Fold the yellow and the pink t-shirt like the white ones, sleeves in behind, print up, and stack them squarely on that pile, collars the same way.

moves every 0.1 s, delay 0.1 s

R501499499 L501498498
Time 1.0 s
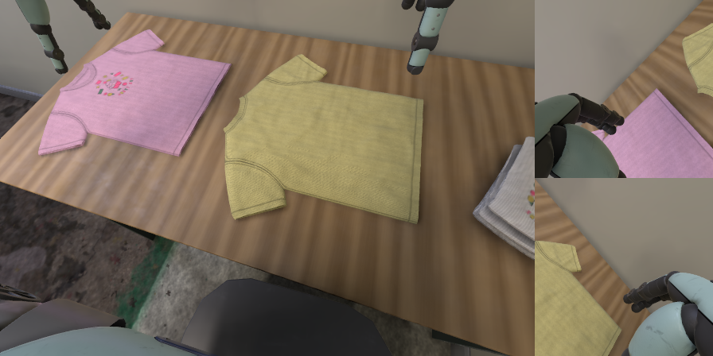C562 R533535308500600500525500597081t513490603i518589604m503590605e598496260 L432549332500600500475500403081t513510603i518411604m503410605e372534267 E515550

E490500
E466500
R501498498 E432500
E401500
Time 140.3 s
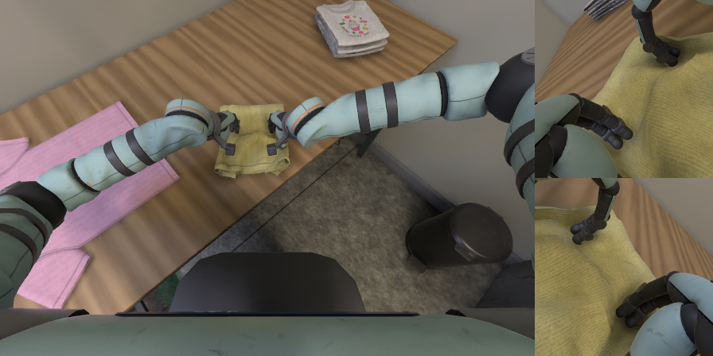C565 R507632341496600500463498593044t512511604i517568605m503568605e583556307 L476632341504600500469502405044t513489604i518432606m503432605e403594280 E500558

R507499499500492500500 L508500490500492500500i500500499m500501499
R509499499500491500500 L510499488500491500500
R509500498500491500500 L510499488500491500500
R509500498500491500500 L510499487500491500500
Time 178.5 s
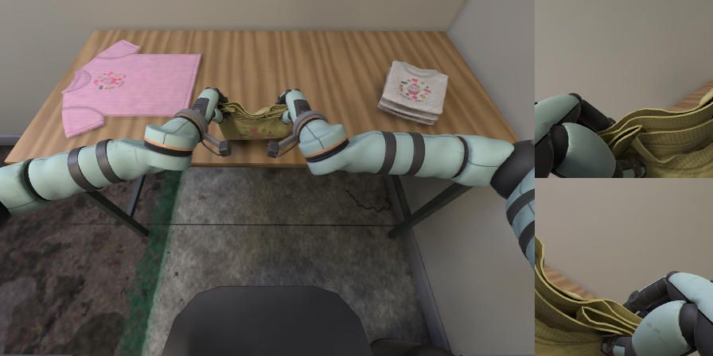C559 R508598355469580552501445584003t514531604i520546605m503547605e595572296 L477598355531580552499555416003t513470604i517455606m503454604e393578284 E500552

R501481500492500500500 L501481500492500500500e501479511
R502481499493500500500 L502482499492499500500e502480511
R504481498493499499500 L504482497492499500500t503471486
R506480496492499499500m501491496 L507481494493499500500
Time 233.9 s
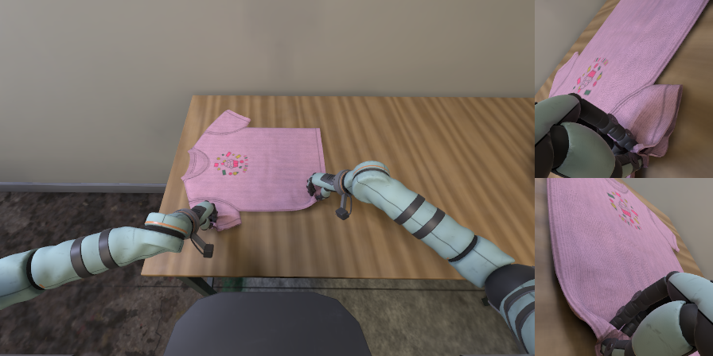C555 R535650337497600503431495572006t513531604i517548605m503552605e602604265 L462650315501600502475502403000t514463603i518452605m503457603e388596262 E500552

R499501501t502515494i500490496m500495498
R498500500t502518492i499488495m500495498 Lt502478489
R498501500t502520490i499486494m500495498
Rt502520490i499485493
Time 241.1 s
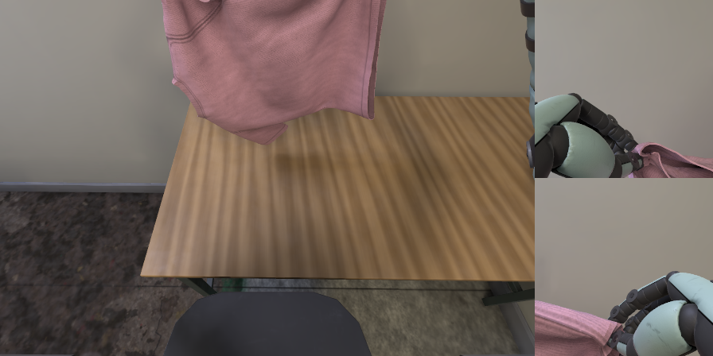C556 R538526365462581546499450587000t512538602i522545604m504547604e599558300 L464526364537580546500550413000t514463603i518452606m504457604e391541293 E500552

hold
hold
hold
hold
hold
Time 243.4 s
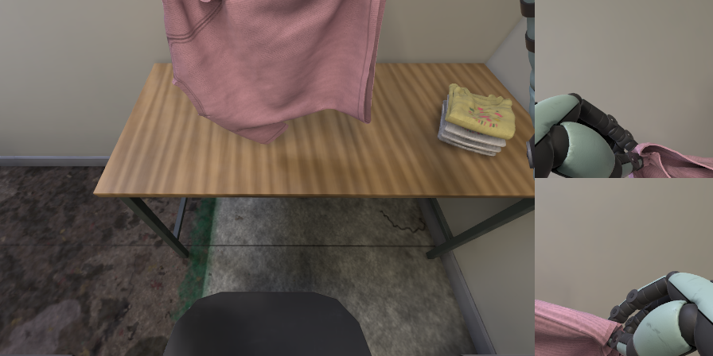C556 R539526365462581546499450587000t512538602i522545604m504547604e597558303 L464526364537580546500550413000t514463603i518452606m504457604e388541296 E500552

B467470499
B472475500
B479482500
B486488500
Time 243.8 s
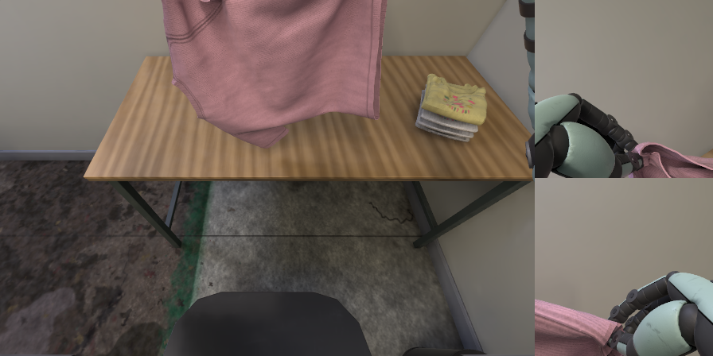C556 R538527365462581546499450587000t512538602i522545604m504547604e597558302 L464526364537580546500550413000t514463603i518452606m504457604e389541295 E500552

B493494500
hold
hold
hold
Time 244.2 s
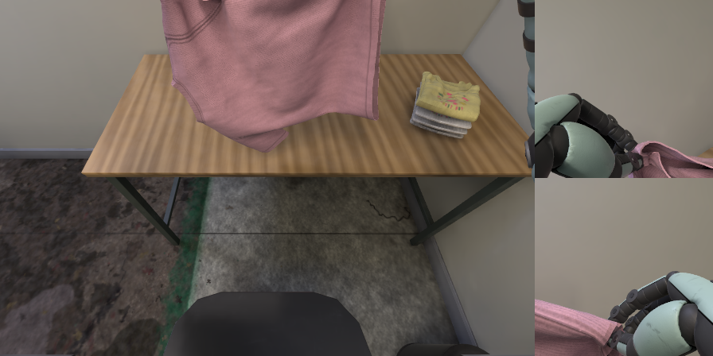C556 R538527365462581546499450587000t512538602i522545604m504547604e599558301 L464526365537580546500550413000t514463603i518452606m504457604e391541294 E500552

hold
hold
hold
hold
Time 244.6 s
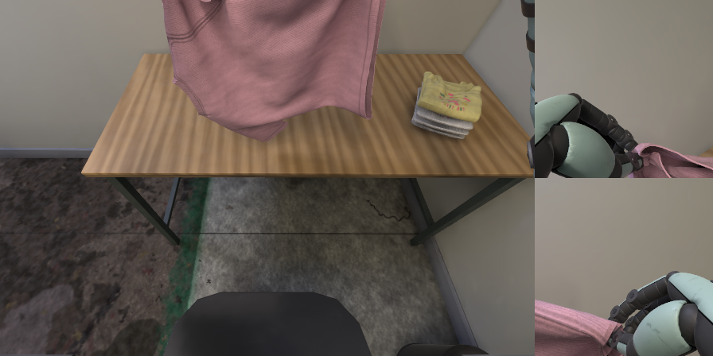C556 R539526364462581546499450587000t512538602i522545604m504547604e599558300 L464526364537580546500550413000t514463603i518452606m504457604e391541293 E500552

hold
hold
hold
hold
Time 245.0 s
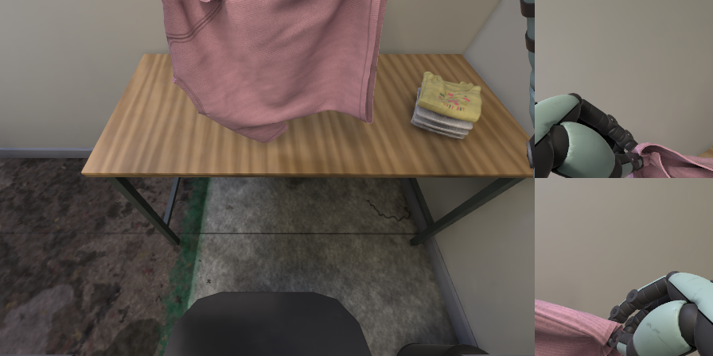C556 R539527365462581545499450587000t512538602i522545604m504547604e600558300 L464526364537580546500550413000t514463603i518452606m504457604e391541293 E500552

hold
hold
hold
hold
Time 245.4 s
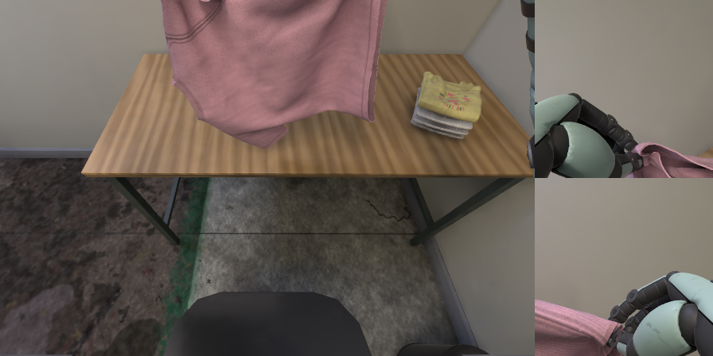C556 R539526365462581546499450587000t512538602i522545604m504547604e599558300 L464526364537580546500550413000t514463603i518452606m504457604e391541293 E500552

hold
hold
hold
hold
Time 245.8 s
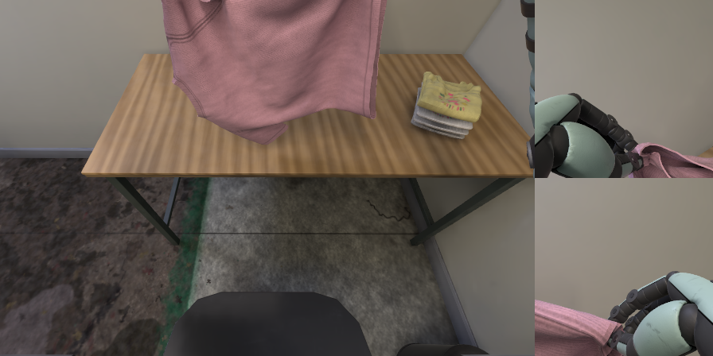C556 R539527365462581546499450587000t512538602i522545604m504547604e600558300 L464526364537580546500550413000t514463603i518452606m504457604e391541293 E500552

L500498498
hold
hold
hold
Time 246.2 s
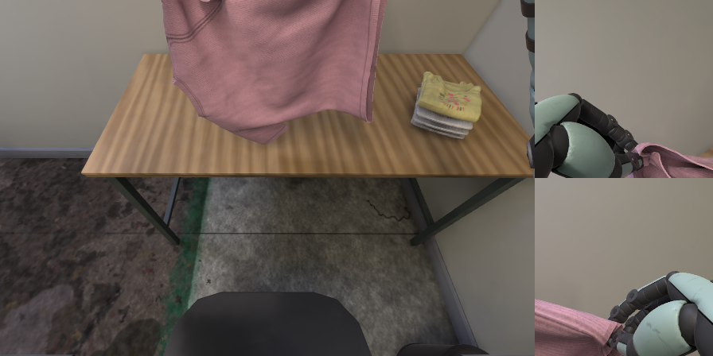C556 R539526365462581546499450587000t512538602i522545604m504547604e600558300 L464526364537580546500550413000t514463603i518452606m504457604e391541293 E500552

hold
R500498496 L500498496
R500498493499500500500 L500499494499500500500
R500499490498500500500 L500499490498500500500
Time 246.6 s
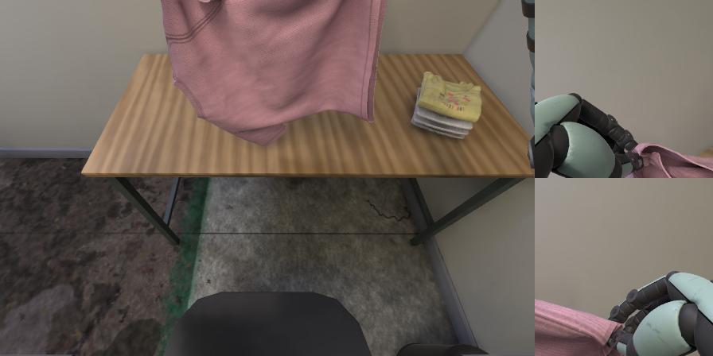C556 R539526364462581546499450587000t512538602i522545604m504547604e600558300 L464526363537580546500550413000t514463603i518452606m504457604e391541293 E500552

R500499486497500500500 L500499486497500500500
R500499482496500500500 L500499483496500500500
R500498480495500500500 L500498481495500500500
R500499478495500500500 L500499478495500500500
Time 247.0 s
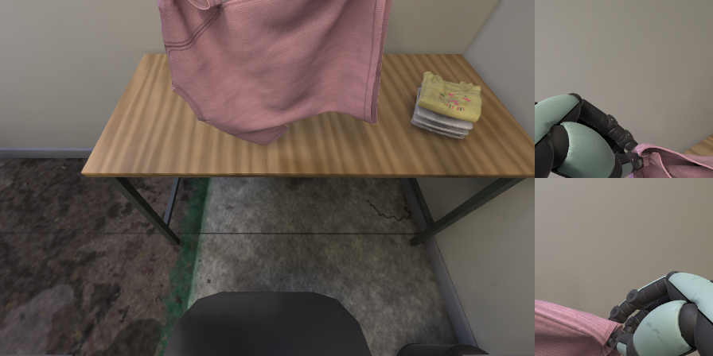C556 R539527359462583542499454589000t512538602i522545604m504547604e602556298 L464526358537582543500546411000t514463603i518452606m504457604e389539291 E500552

R500499476494500500500 L500499477494500500500
R500499475494500500500 L500500476494500500500
R500500475493500500500e507489495 L500500475493500500500
R500500475493500500500 L500500475493500500500
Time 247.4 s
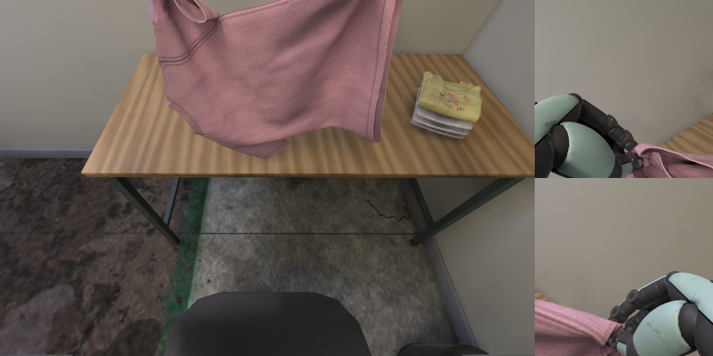C556 R539527348463586534499463593000t512538602i522545604m504547604e607550296 L464527347537586535501537407000t514463603i518452606m504457604e386534288 E500552

R500499475493500500500 L500500476493500500500
R500500476493500500500 L500500477493500500500
R500500478493500500500 L500501478493500500500
R500500481493500500500 L500501481493500500500
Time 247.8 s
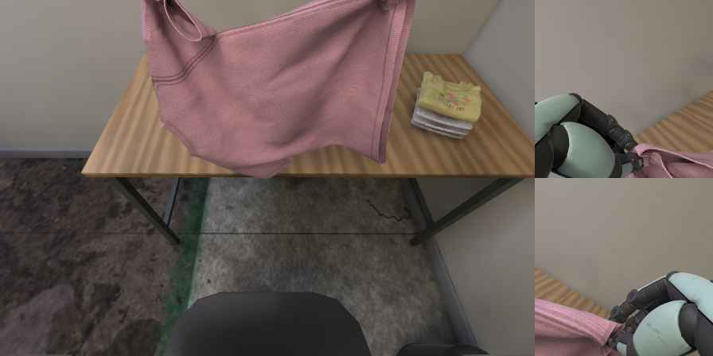C556 R539528337463589526500472596000t512538602i522544604m504547604e611544292 L464528337537589526501528404000t514463603i518452606m504457604e384530284 E500552

R500501484494500500500 L500502483494501500500i498521490
R500501487495499500500 L500502487495501500500
R500501490495499500500 L500501491495500500500
R500503493495500500500 L500503494495500500500
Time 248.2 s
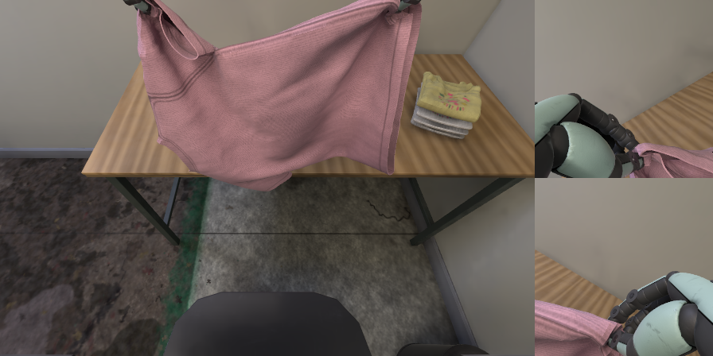C556 R539529332463591519500480598000t512538602i522544604m504547604e614539289 L464529331538591519500520402000t515463603i519453606m504457604e382527281 E500552

R500506495495500500500e499502501 L500507495495500500500
R500510496496500500500 L500511496496500500500
R500514497496500500500 L500515496496500500500
R500518497496500500500 L500519496495500500500
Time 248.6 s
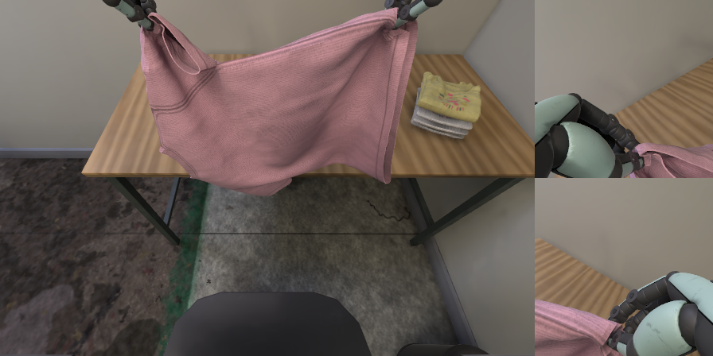C556 R538533329463592512500487599000t512538602i522544604m504547604e614540288 L464533329538592512500513401000t515463603i519453606m504457604e382527280 E500552

R500521496496500500500 L500521496495500500500
R500524496496500500500 L500523497496500500500e497513501
R500526497496500500500e501519499 L500525497497500500500e496516502
R500527498496500500500e501522499 L500527497497500500500
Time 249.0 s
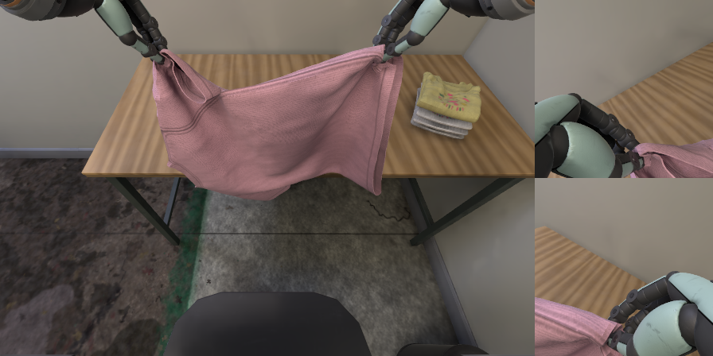C556 R538544328462592506500494600000t512538602i522544604m504547604e616545287 L464544328538592506501506400000t515463603i519453606m504457604e381531280 E500552

R500528497496500500500e502522497 L500529498497500500500
R500528498497500500500 L500528498497500500500
R500528498498500500500 L500527498497500501500
R500527498 L500526498
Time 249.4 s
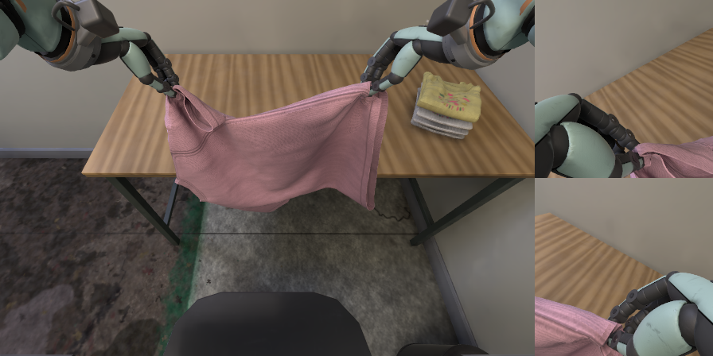C556 R538557327462593501500499600000t512538602i522544604m504547604e617554285 L464557327538593501500501400000t515463603i519453606m504457604e379537279 E500552

R500526498 L500526498
R500525499e498525495 L500526499
R500525501e497527495 L500526500
R500527503500501499500e496527494 L500527503
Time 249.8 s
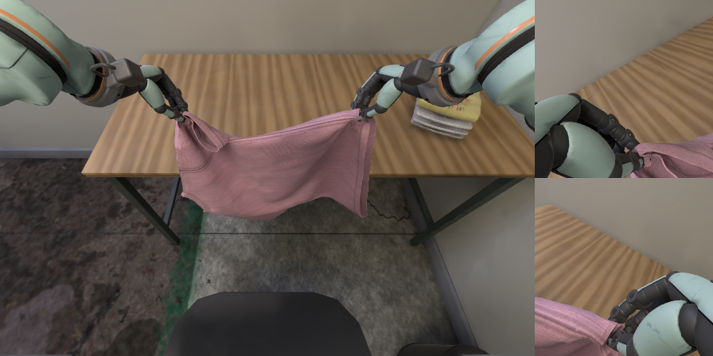C556 R538569327462593500500499600000t512538602i522544604m504547604e617564283 L464569327537593500500500400000t515463603i519453606m504457604e378544279 E500552

R500528504501501499500 L499528505501499500500
R500529505 L500529505502499500500
R500530506502501500500 L500529506502499501500
R500529508503502500500 L500529508502499501500
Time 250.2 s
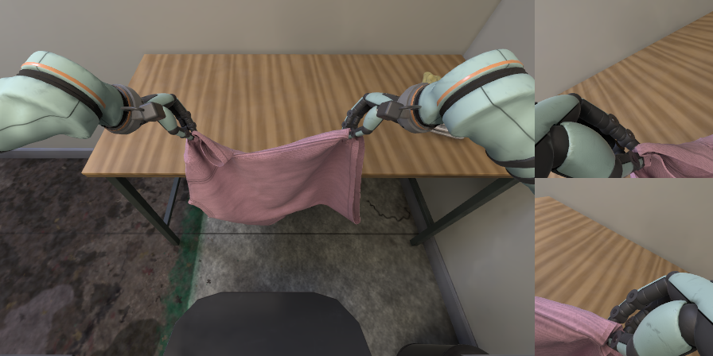C556 R538583330463593501500499600000t512538602i522544604m504547604e615576279 L464583330537593502501502400000t515463603i519453606m504457604e378553279 E500552

R500529509 L499529509502498500500
R499528510502501499500e489527490 L499528510503498500500
R499526511503501499500 L500527511
R500524511503502499500 L500524511502499501500
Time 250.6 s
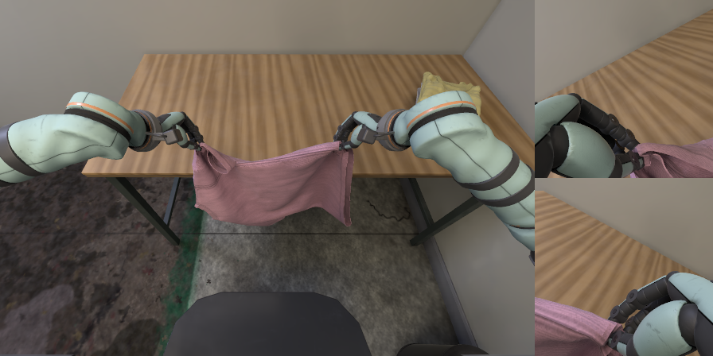C556 R538596335463593505502495600000t512538602i522544604m504547604e612587274 L463596335537593506503505400000t515463603i519453606m504457604e380563278 E500552

R500522511502502499500 L499521511503498501500
R500519511502501499500 L500519511
R500516512502501500500 L500516511502499500500
R499513513502502500500 L500513513502499500500
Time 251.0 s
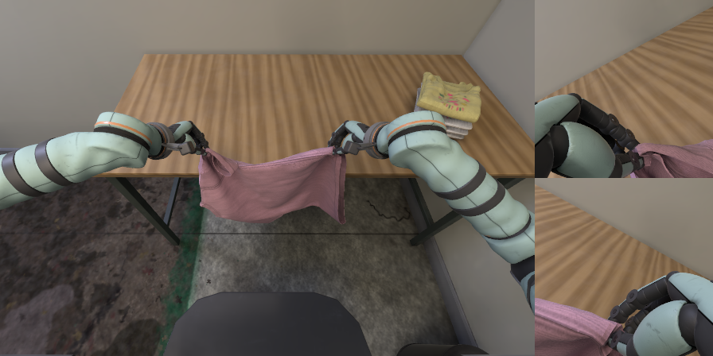C556 R538605340465593508504493600000t512538602i522544604m504547604e608594271 L463605340536593508505507400000t515463603i519453606m504457604e382571278 E500552

R499511515503502499500 L499511515502498501500
R499510518 L499510518503498501500
R499509521502501499500 L499510521503499501500
R499509523503502499500 L499509523502499501500
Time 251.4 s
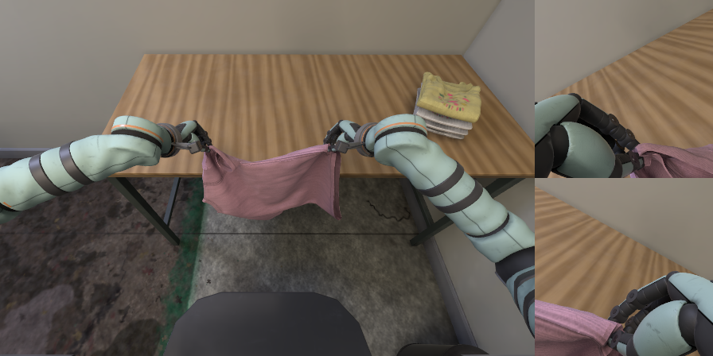C556 R538611348466593512506490599000t512538602i522544604m504547604e605597272 L463612348534593513507511401000t515463603i519453606m504457604e385576279 E500552

R498509524503502499500 L499508524502498501500
R498508524 L499508524503498501500
R499507523502501499500 L499507523503498501500
R499506522503502499500 L499506522502499501500
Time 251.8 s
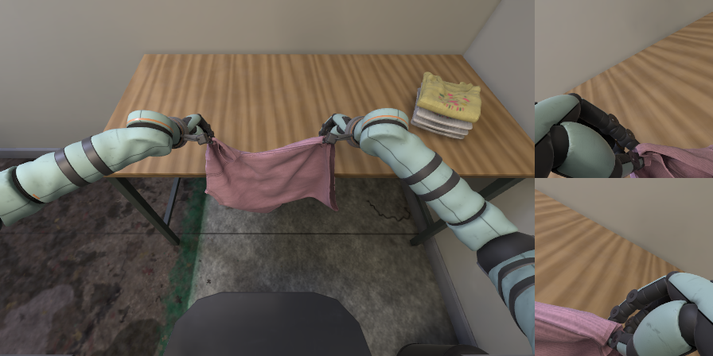C556 R537616359467593515508487599000t512538602i522544604m504547604e600598276 L462616359533593516509514401000t515463603i519453606m504457604e390579283 E500552

R499505521 L499505521502499501500
R499503518502501499500 L498504518502499501500
R499503515502501499500 L499503515502499501500
R499501510 L500501510
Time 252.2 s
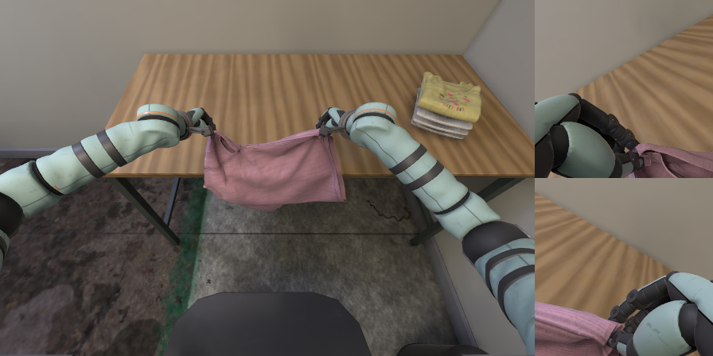C556 R536619369469593518509484598000t512538602i522544604m504547604e595598280 L462619368531593518510516402000t515463603i519453606m504457604e394580286 E500552

R500500506 L500500506
R500499502501501500500
hold
hold
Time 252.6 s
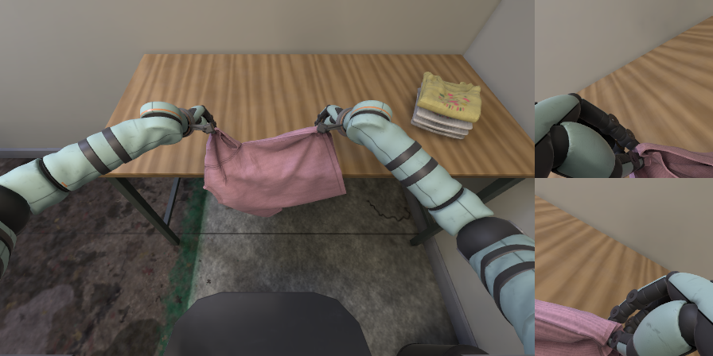C556 R536620371469593520510483598000t512538602i522544604m504547604e593597282 L462620371531593519510517402000t515463603i519453606m504457604e396581288 E500552

hold
hold
hold
hold
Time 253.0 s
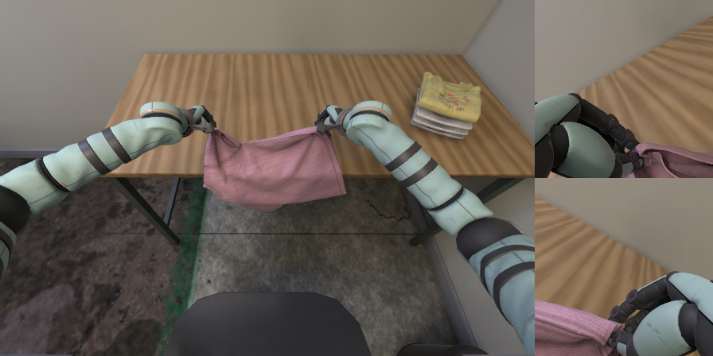C556 R536619371469593520510483598000t512538602i522544604m504547604e593598282 L462620371531593519510517402000t515463603i519453606m504457604e396581288 E500552

hold
hold
hold
hold
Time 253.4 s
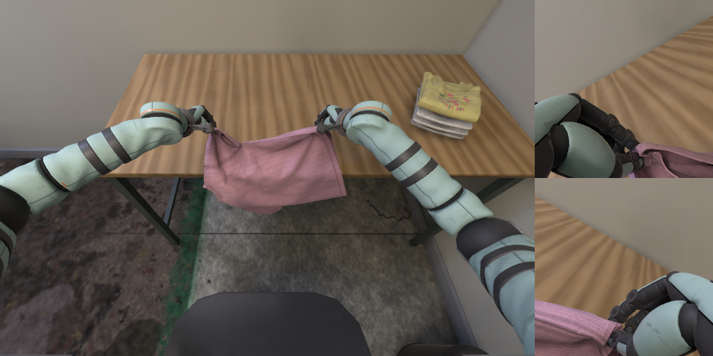C556 R536619371469593520510483598000t512538602i522544604m504547604e593598282 L462620371531593519510517402000t515463603i519453606m504457604e396581288 E500552

hold
hold
hold
hold
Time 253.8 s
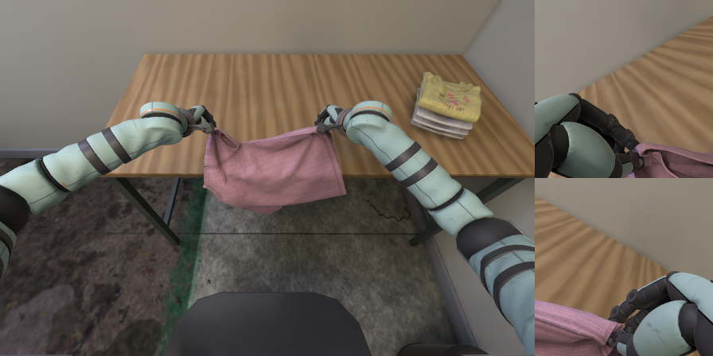C556 R536619371469593520510483598000t512538602i522544604m504547604e593598282 L462620371531593519510517402000t515463603i519453606m504457604e396581288 E500552

hold
hold
hold
hold
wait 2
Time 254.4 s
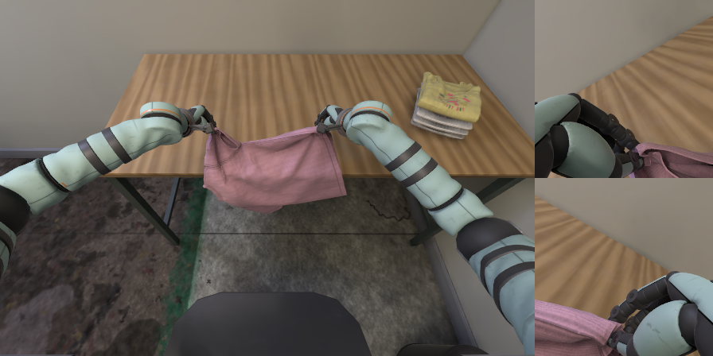C556 R536619371469593520510483598000t512538602i522544604m504547604e593598282 L462620371531593519510517402000t515463603i519453606m504457604e396581288 E500552

hold
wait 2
B502500500
B508500500
B518500500
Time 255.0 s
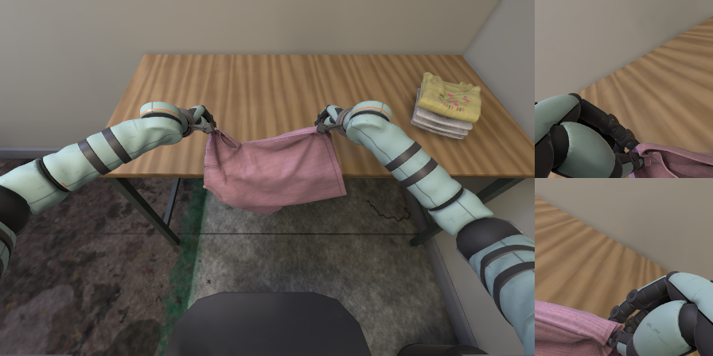C555 R536619372469593520510482598000t512538602i522544604m504547604e593598282 L462619371531593520510517402000t515463603i519453606m504457604e396581288 E500552

B528500501
B537501501
B545501501
B552500501
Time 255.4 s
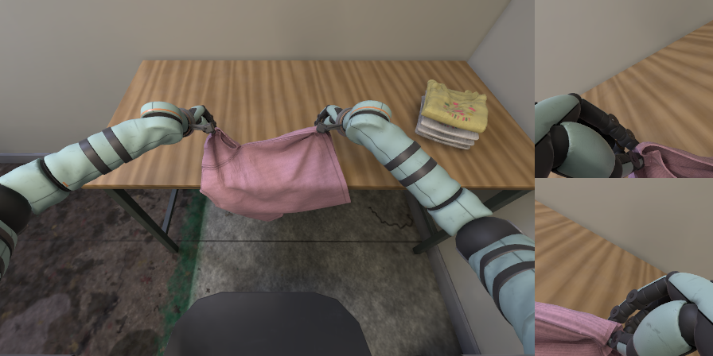C555 R536619372469593520510482598000t512538602i522544604m504547604e593598284 L461619372531593520510517402000t515463603i519453606m504457604e396581289 E500552

B557500501
B560501501
B561501502
B561501502
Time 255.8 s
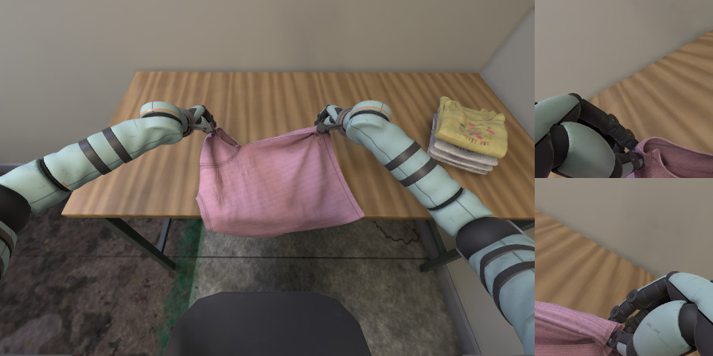C556 R536620372469593520510483598000t512538602i522544604m504547604e593598279 L462620371531593519510517402000t515463603i519453606m504457604e396581285 E500552

R500498498 B559500501
B556500501
B550501501
B544501501
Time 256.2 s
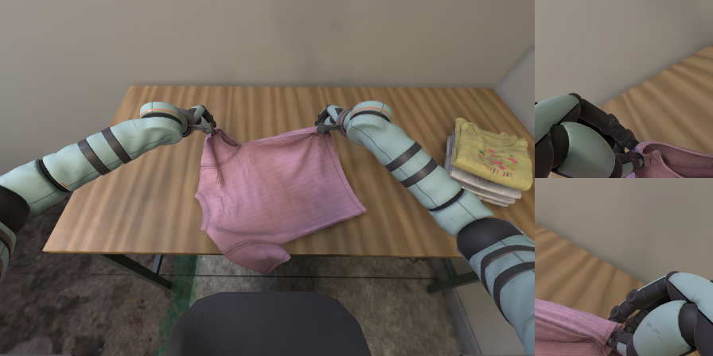C556 R536620371469593520510483598000t512538602i522544604m504547604e593598281 L462620371531593519510517402000t515463603i519453606m504457604e396581287 E500552

B536500501
B527500501
B517500500
B508500500
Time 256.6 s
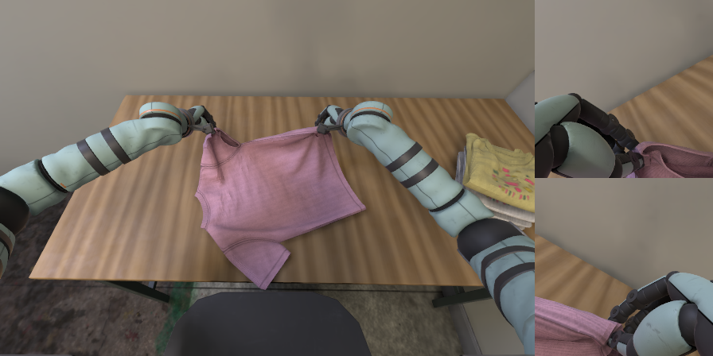C556 R536620370469593520510483598000t512538602i522544604m504547604e593598279 L462620370531593519510517402000t515463603i519453606m504457604e396581285 E500552

hold
hold
hold
hold
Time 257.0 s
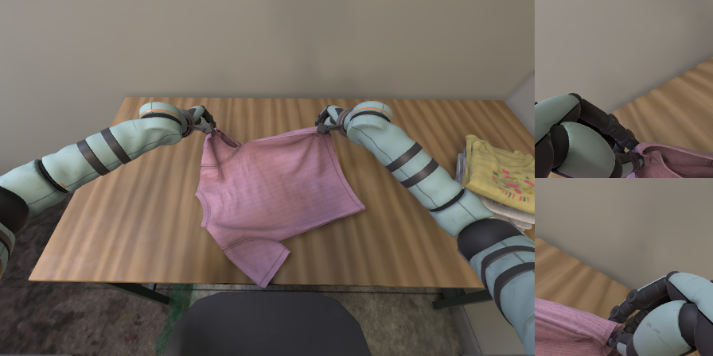C556 R536619371469593520510482598000t512538602i522544604m504547604e593598282 L462619371531593520510517402000t515463603i519453606m504457604e396581288 E500552

hold
hold
hold
hold
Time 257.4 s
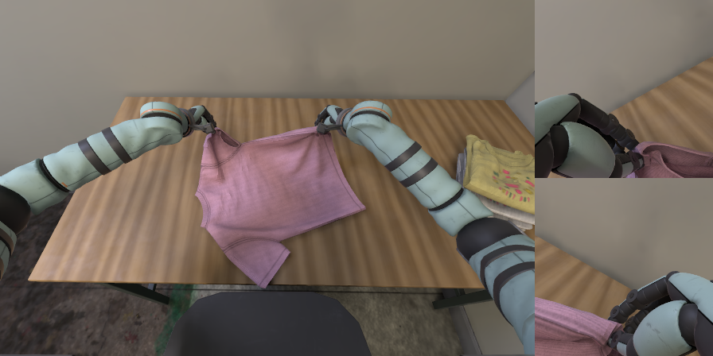C556 R536620371469593520510483598000t512538602i522544604m504547604e593598282 L462620371531593519510517402000t515463603i519453606m504457604e396581287 E500552

hold
hold
R500499500
R500500501 L500500501
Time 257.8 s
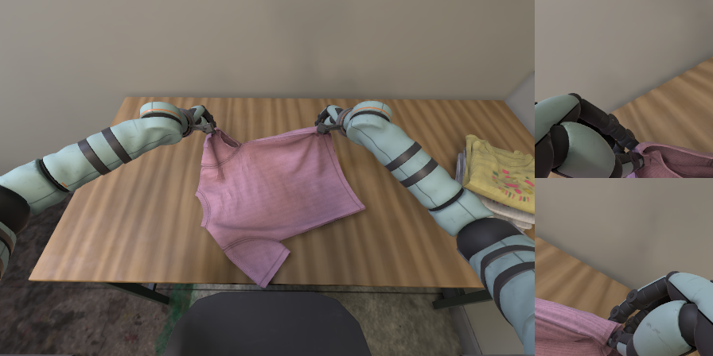C556 R536620371469593520510483598000t512538602i522544604m504547604e593598282 L462620371531593519510517402000t515463603i519453606m504457604e396581288 E500552

R500501502 L500501503
R500503504500500499500 L501503505500500501500
R500505507 L501505507
R500506509501500499500 L500506510501499501500
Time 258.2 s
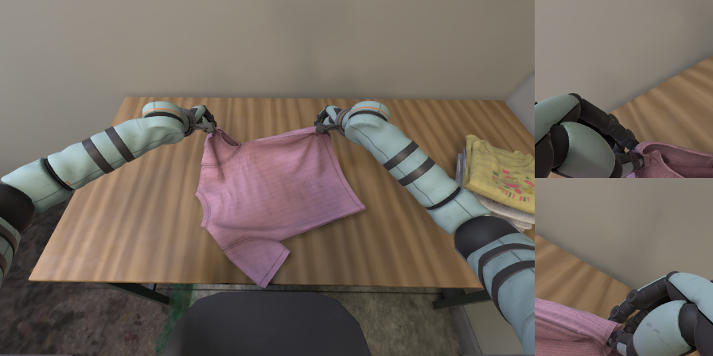C556 R536621373470593520510483598000t512538602i522544604m504547604e592598283 L462621373530593519510517402000t515463603i519453606m504457604e398581288 E500552

R501508510501500498500 L500508512501499502500
R500510511501499498500 L501509512501499502500
R500510512501499498500 L500510512501499502500
R500510511500500498500 L500510512501500502500
